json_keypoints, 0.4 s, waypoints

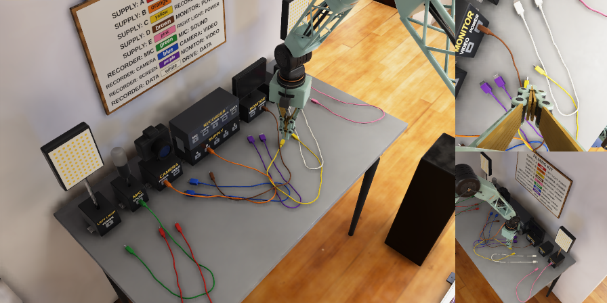R 847 -170 69, 0 0 -100, -94 -35 0, 0. Base. Camera 211 726 1168, 49 -46 -74, -72 -69 -4
{"arm": {"points": [846.7, -170.5, 189.2, 856.1, -167.0, 69.2, 837.3, -173.9, 69.2]}, "base": [0.0, 0.0, 0.000]}

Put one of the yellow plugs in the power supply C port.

{"arm": {"points": [849.8, -169.3, 163.8, 859.1, -165.8, 43.8, 840.4, -172.8, 43.8]}}
